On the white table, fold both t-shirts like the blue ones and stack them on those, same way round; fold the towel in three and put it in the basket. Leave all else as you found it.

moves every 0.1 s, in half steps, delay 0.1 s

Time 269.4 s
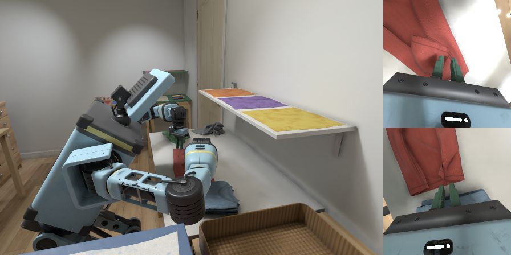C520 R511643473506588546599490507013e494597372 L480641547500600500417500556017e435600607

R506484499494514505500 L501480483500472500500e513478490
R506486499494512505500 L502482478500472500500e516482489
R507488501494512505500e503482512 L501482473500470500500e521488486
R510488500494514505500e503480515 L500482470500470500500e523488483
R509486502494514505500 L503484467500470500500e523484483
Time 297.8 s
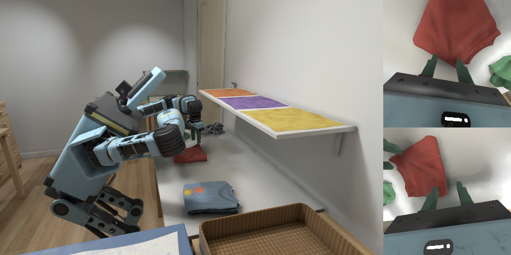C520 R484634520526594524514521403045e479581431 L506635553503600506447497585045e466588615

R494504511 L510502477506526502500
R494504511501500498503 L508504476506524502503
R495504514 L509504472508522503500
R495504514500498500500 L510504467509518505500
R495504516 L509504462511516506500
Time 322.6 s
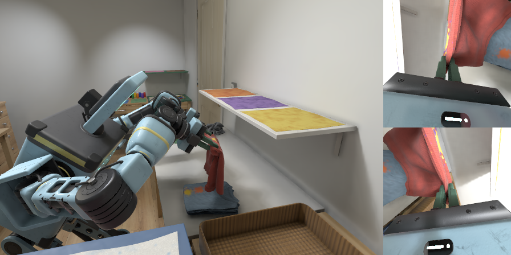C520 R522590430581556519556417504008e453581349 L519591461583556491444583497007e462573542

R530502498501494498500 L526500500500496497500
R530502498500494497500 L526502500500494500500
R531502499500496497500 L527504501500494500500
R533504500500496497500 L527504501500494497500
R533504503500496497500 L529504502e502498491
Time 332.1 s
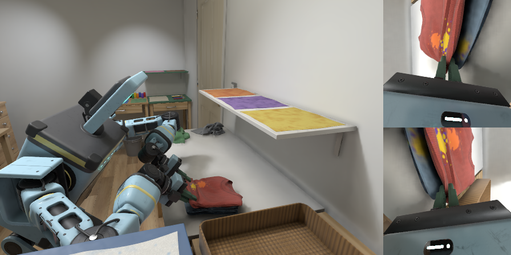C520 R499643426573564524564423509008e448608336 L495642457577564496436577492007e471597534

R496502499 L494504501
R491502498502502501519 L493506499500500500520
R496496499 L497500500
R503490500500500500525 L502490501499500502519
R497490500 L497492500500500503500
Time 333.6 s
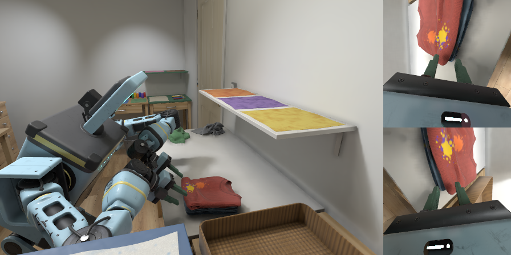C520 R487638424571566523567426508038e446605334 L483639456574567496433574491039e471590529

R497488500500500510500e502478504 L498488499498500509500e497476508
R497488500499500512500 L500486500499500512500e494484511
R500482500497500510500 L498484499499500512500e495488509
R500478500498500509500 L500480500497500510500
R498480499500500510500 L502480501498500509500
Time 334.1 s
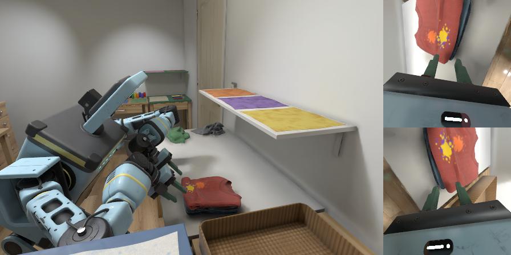C520 R487634424564573522573433509041e447599335 L483635455568573495427567490039e469586532

R500478500500500510500 L500478500500500510500
R500478500500500510500 L500478500500500510500
R502476501498500509500 L500478500498500509500
R502476501498498509500 L502476501498500509500
R502478501499500507500 L503476500499500507500
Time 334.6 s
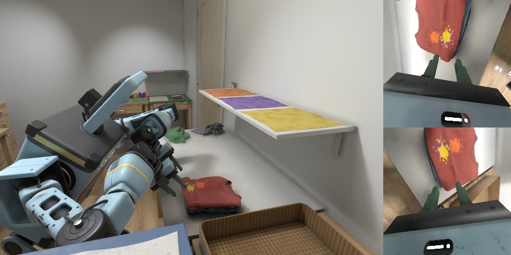C520 R487628424557579521579440510041e447595336 L483629455561579494421560489039e468583534

R503478500499500507500 L503478500498500506500
L500488500
R500496500
hold
hold
hold
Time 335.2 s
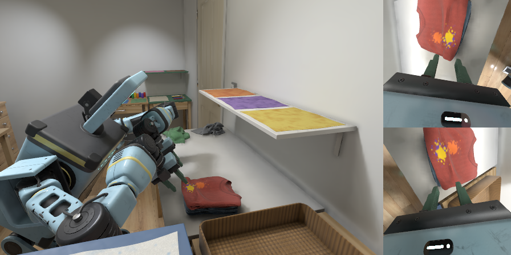C520 R487625424554581521582443510041e447593337 L483625456558581493419557489039e468582535

B500502501
B500504502
B500507504
B501509505
B501512507
B501515508
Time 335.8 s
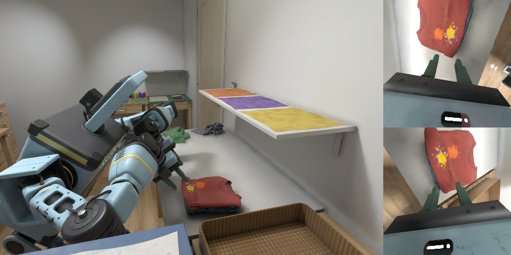C520 R488625429554581522581443511041e450593342 L483625460558581494419557488039e467582541

B501517510
B501520511
B501522512
B501524513
B501526515
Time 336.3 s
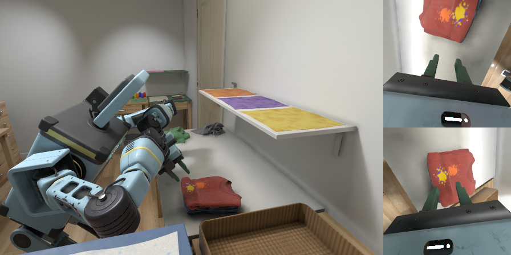C520 R490625445553581524581443515041e455593357 L484625476558581496419557485039e464582557

B501528516
B501530517
B501532518
B501534519
B501535520
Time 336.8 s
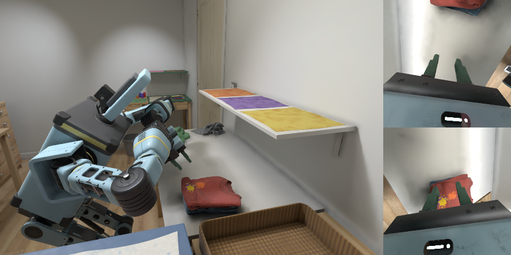C520 R491625469551581528580443520041e463593381 L483625500558581500421557479039e458582580

B501536520
B502537521
B502537521
B501538522
B501539522
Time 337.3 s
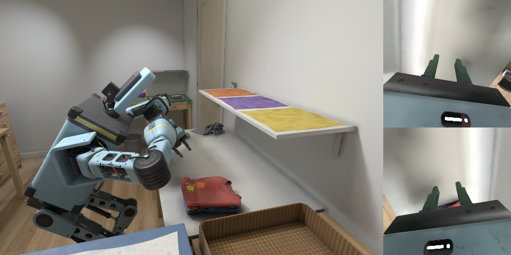C520 R491625500549581532578443526041e470593409 L480625530558581505422557473039e448582608

B501539522
B502539522
B502540522
B501539522
B501538522
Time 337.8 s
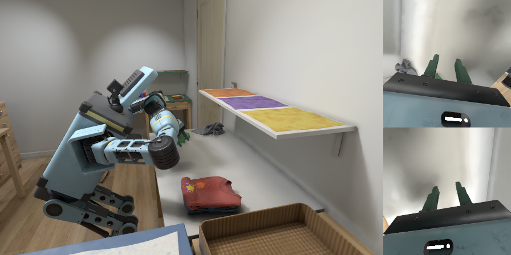C520 R487625532546581536575443533041e474593440 L475625561557581510425557466039e436582636

B501538521
B502537520
B502536520
B501534520
B501533519
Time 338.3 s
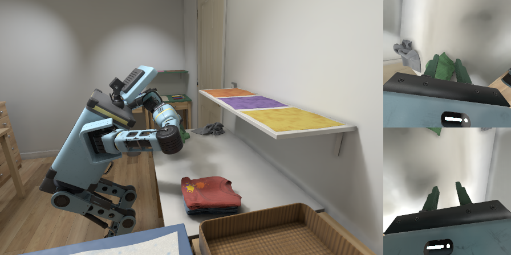C520 R482625562543581539573443539041e476593469 L467625590557581514428557461039e422582661

B501531518
B501530517
B501528515
B501526514
B501523513
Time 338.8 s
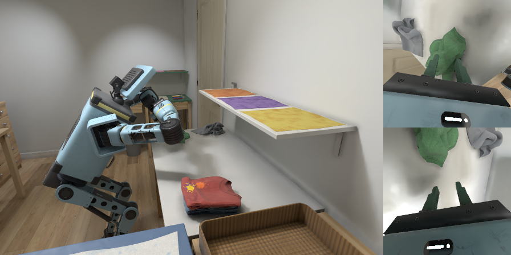C520 R475625586540581542570443543041e476593492 L458625613556581518431557456039e410582680

B501521512
B501519511
B501517510
B501514508
B501511506
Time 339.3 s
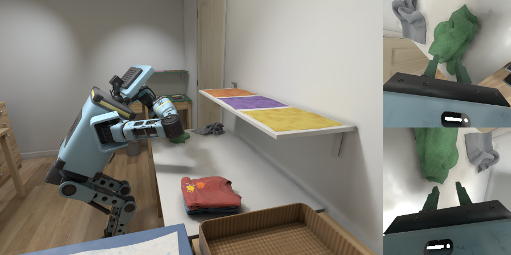C520 R470625602538581544568443546041e475593507 L452625628555581520433557453039e402582692

B501509505
B500506504
B500503502
hold
hold
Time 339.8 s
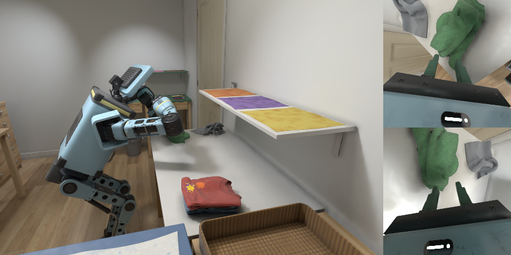C520 R469625607538581544567443547041e475593511 L450625632554581521433557452039e399582695

hold
hold
R507500485498498499500 L490506487502504501500
R516500469495494496500 L481514472506506502500
R519500462494492495500 L480518464508508503500
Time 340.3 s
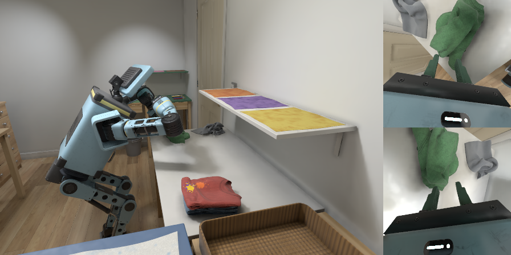C520 R470625604538582544566443549041e474593507 L449626630554581521432557454039e401582693

R519500459495492494500 L481518465508510503500
R519500459495494494500 L484522472506510505500
R520500458492492494500 L487524475508510506500
R520502458492488494500 L493526479508510503500
R519502456495486494500 L498528486506508502500
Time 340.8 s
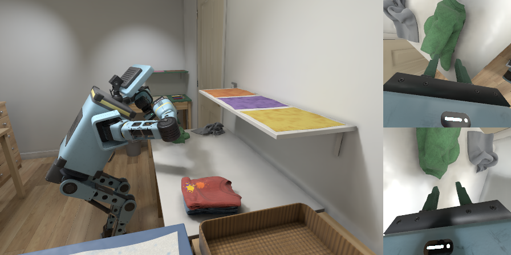C520 R476625593539582542558443557041e470595494 L445632622553582522426558465039e407583686

R516502459496480495500 L503530492503504502500
R514504463498474496500 L507528498
R511506466497472498500 L511528499
R509508466497474498500 L516528499
R508508471498476496500 L518528499
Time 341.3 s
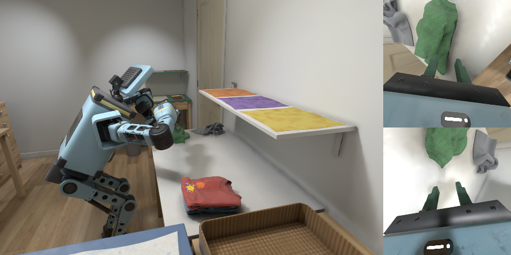C520 R479626582533582547542443570041e462599480 L446640620553582523425557468039e409588685

R507508475500480497500 L518524499
R504504485498488499500e484498478 L512514501
hold
hold
R500502500 L500500500
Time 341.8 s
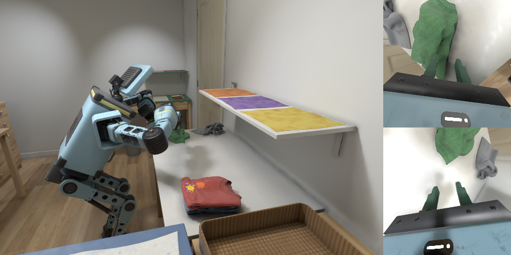C520 R480627578528582550532443575041e458599475 L449644621553582523425557468039e410590684

hold
hold
L502502501
L504504501
L506508502
L506510502
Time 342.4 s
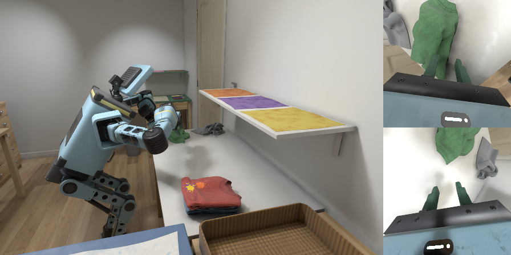C520 R481627578528582550532443576041e458599475 L450645621553582523425557468039e410591684

L506508502
L506508502
L506510502
L508510503
L508508503
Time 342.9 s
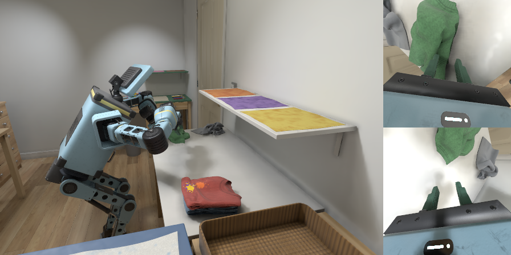C520 R481627578528582550532443576041e458599475 L452648622553582523425558468039e410592685

L506508502
L506510502
L506510502e500498500
L506508502
L507508501500502500500
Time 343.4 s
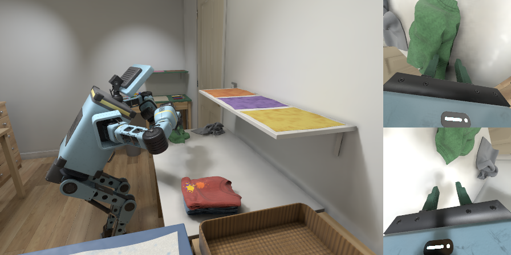C520 R481627578528582550532443576041e458600475 L454650622553582523425558468039e410593685

L507508501
L506508502
L506508502
L506508502
hold
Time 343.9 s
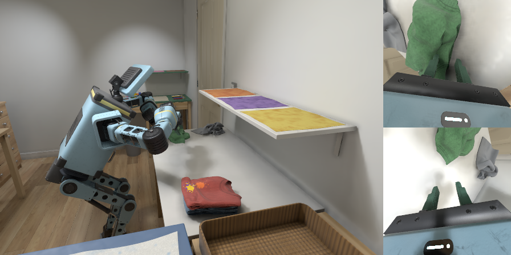C520 R481627578528582550532443576041e458600475 L456652623553582522424557468039e410594685

hold
hold
L500500500500500500493
hold
L502500501
hold
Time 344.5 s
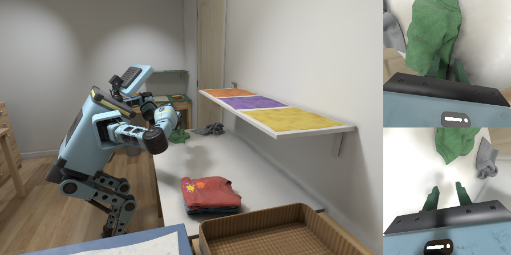C520 R481627578528582550532443576041e458600475 L456652623553582522424557468032e410595685

L500502500500500500494
L500502500
L502502501500500500494
hold
hold
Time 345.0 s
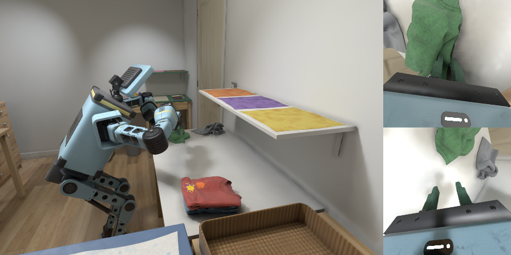C520 R481627578528582550532443576041e458600475 L456653623553582522424557468020e410595685

L503500500500500500494
hold
hold
L500500500500500500495
hold
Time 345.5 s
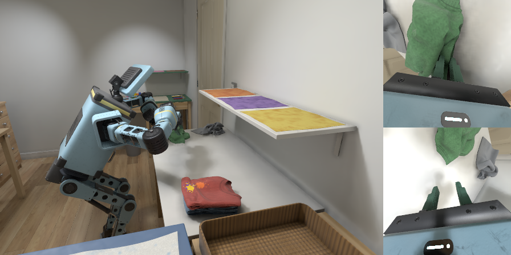C520 R481627578528582550532443576041e458600475 L456653623553582522424557468009e410595685

L502502501500500500495
hold
L503502502
hold
hold
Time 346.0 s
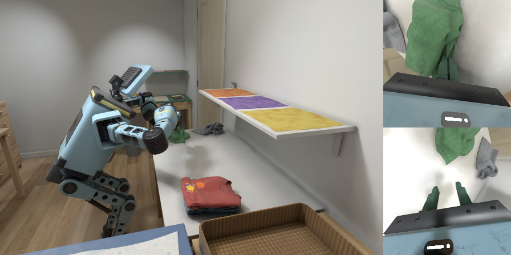C520 R481627578528582550532443576041e458600475 L457653623553582522424557468002e410595685

hold
R498500496498492496500 L500492500
R496500492493482492500 L500482500
R495500491493478489500 L501476498
R495500491493478489500 L501474498
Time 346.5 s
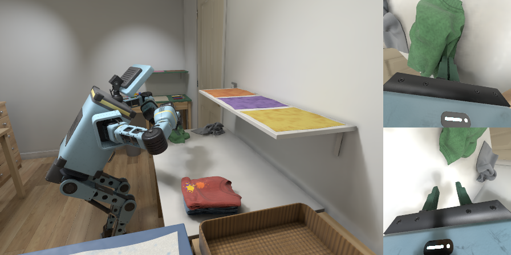C520 R480627576527582550521444580041e457600474 L457650623553582522424557468002e409593686

R495500491493478489500 L503472500
R493500489491476488500 L504470501501498498500
R494500488490474487500 L504468501
R496500489490474487500 L503466500500500497500
R495500491493474487500 L503464500
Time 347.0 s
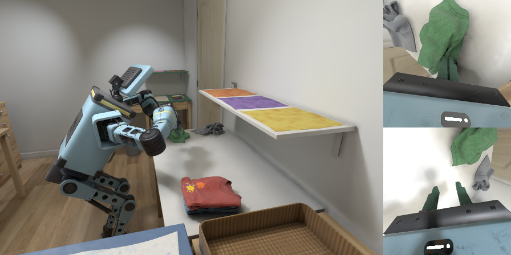C520 R478627573525583549495450587041e455600472 L458641623554581523425558468002e409589685

R495500491493472487500 L506462499501502498500e495474496
R495500491491472485500 L508458499502502497500e494470498
R495500491491472485500 L508458499502504494500
R495502491492472484500 L508456499502504494500
R495504491494472485500 L511454499502506494500
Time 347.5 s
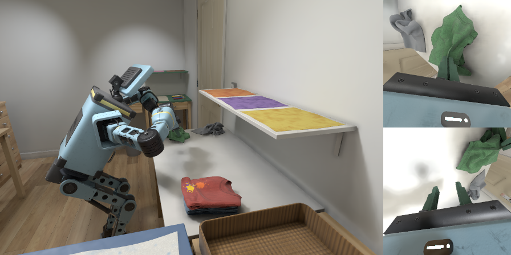C520 R477628571523584549465460585041e453600469 L460630623557579522427562471002e407582685

R496502492493472487500 L512454497502506494500
R496502492491472485500 L514454498502504494500
R496504492494472485500 L514454498502504494500
R495504494494474485500 L514454498502504494500
R495504494493474487500 L514454498502504494500
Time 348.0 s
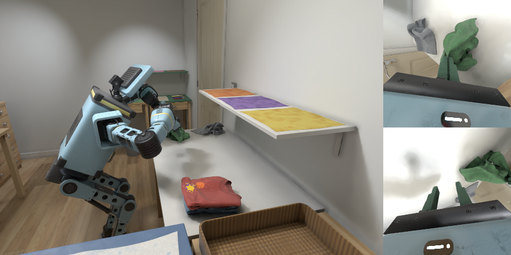C520 R475628569521584550439472574041e451601467 L463617622563575521429566475002e405577685

R496504495493474487500 L516456499502504494500e490472497
R496504495494476488500 L517456498502504494500e491474495
R496504495494478488500e495496494 L514456498502504494500
R498504496494480488500 L514460498502504494500
R500504497495482491500 L513464500501504496500
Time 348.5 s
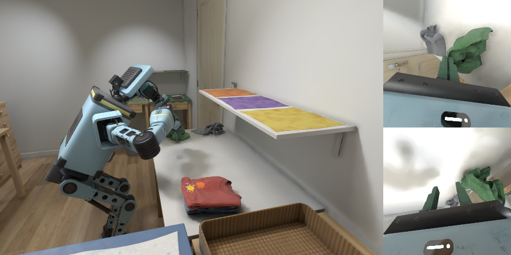C520 R475629567520584550421485559041e450601466 L468605622567571520432570479002e403571683

R500504497496490495500 L508478499
hold
hold
hold
hold
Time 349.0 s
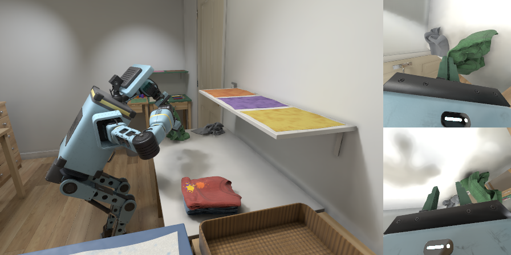C520 R474630567520585549418487555041e450601466 L469602622568571519432570480002e403570683

hold
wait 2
R500496500 L498496499
R500486500e502496501 L498486499501500498500e507506501
R498474499e500490503 L500472500e510506500
R500464500e500480503 L500462500e507494498
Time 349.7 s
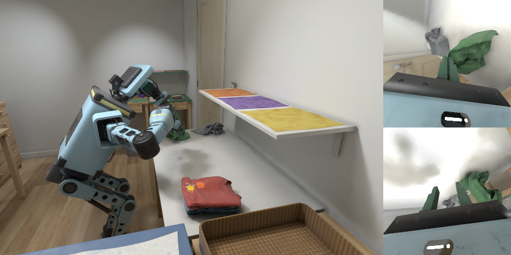C520 R474627567520585549418487555041e450600466 L468600622568570519432571480002e404571683

R500454500e504476505 L500454500e504484495
R500448500e505476506 L500448500e502480494
R499460502e502478504 L498460499e502480497
R500462500e500474503 L500464500e501476496
R500458500501500498500e500470503 L500458500501500498500e500472497
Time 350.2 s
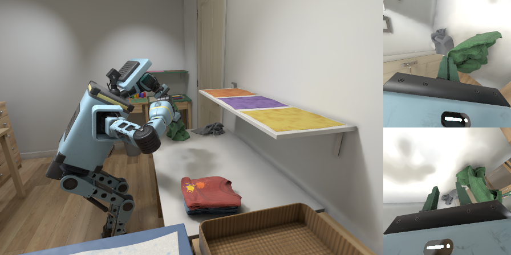C520 R474616567520585549418487555041e451593468 L468588622568571519432571480002e405565682

R500458500e500472503 L500456500e500472497
R500458500e500468503 L500456500e498470496
R500464500e500470503 L500464500e497472498
R500470500e500476503 L500472500e498478499
R500468500e500476503 L500468500e500476497
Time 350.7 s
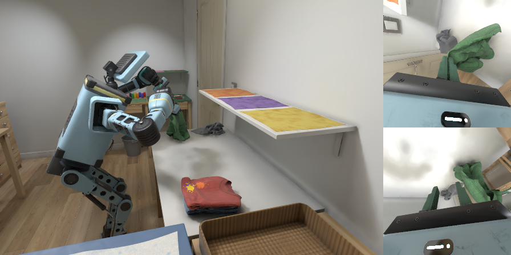C520 R474604567521584550418487555041e451585469 L468577622568570520433571481002e404558681

R500462500e499470504 L500460500e498470496
R500456500e499466504 L500456500e495466496
R500458500e498464503 L498456499e495464496
R500458500e498464503 L498458499e494466495
R500460500e498466503 L501460498e494468495
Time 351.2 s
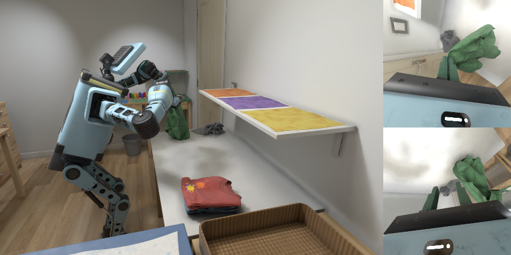C520 R474593567521584550418487555041e450576470 L468565622568570520433571481002e403548680

R500466500e496472505 L501466498e494474495
R500468500e493470502 L500468500e492474497
R500472500e492468501 L502474501e490476497
R500486500499500502500e493482502 L503486502e494492498
R500500500e498502506 L502500501499500502500e500508497
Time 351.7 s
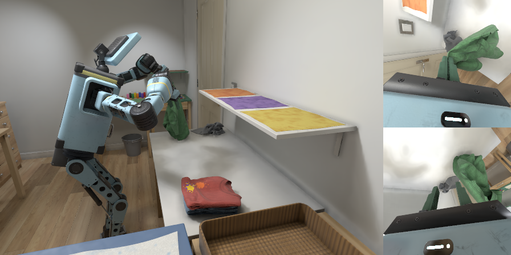C520 R474584567521584550418487555041e449568470 L468557622569570520433571481002e401542678

Le503512500
L501500498
hold
hold
L499498502
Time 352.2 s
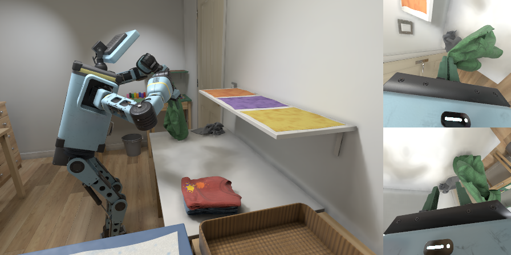C520 R474585567520585549418487556041e449570471 L469557622568571519432571480002e402544678

hold
hold
hold
hold
hold
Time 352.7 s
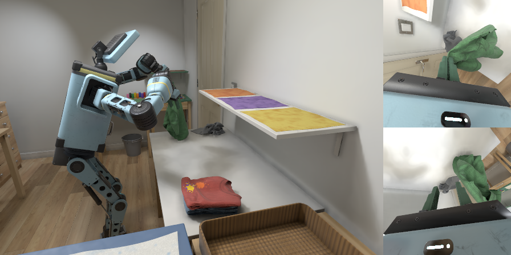C520 R474585567520585549418487556041e449570471 L469557622568571519432571480002e402544678

hold
hold
R500500500
hold
hold
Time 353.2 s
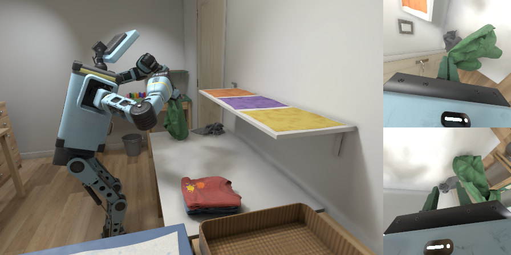C520 R474585567520585549418487556041e449570471 L469557622568571519432571480002e402544678

hold
hold
hold
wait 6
R502502501502506507500
R502506501505512514500
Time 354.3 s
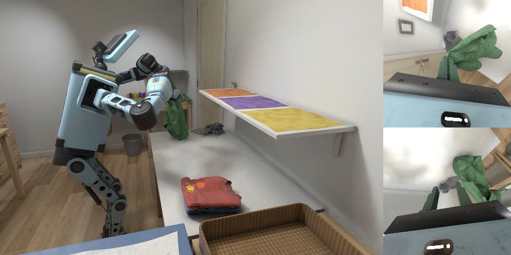C520 R474585567520585549418486556041e449570471 L469557622568571519432571480002e402544678

R502508501505514516500
R503506502508514516500
R503508502508516516500
R503508502507518518497
R503508502508518519500
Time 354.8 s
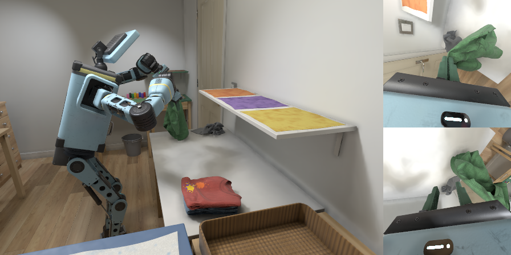C520 R475587568514584552431471566039e448571470 L469557622568571519432571480002e402544678

R502508504508518519500
R503510502507518521500
R502510504507518521500
R504508505510518520500
R505508504510520520500
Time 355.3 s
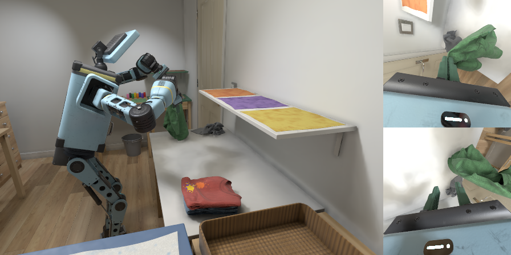C520 R476590569507582556450454574038e447572470 L469557622568571519432571480002e402544678

R505510504508520522500
R504510505508520522500
R504510505508522522500
R504510505508522522500
R505508506510520523500
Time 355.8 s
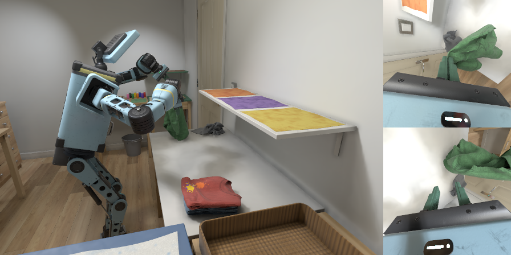C520 R477592570503578562477440577038e446574469 L469557622568571519432571480002e402544678

R505510506510520523497
R505510506510522523500
R505510506509522525500
R504508508509522525500
R504510508507520523500
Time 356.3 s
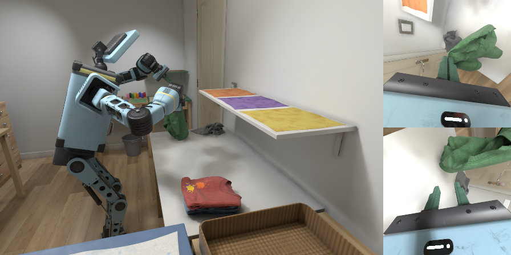C520 R478595572499573569507432573035e445575468 L469557622568571519432571480002e402544678

R505510506505518526500e502502504
R505510506502516530500e505502506
R504510508502514530500
R504510508502514530500
R505508509501514528500
